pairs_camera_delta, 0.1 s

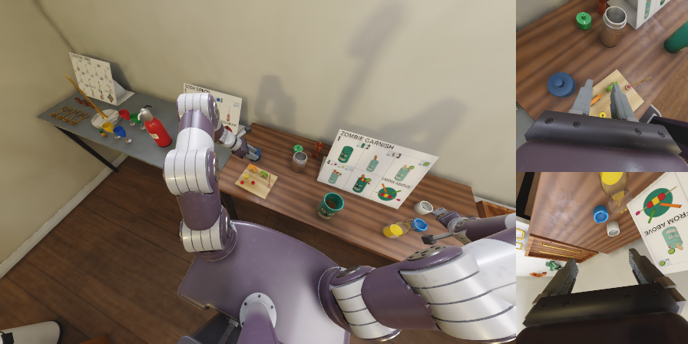R 668 183 597, 59 14 80, -47 -74 48, 93. L -19 -89 863, 64 29 72, 22 82 -53, 34. Base. Camera 856, 0 -54 -84

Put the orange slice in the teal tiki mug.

R: position x=+0 y=+0 z=+0 | L: position x=-5 y=+18 z=+26 rotation rx=+0.0 ry=+11.6 rz=+19.3 | base forward=+0 left=+0 turn_left=+0.0
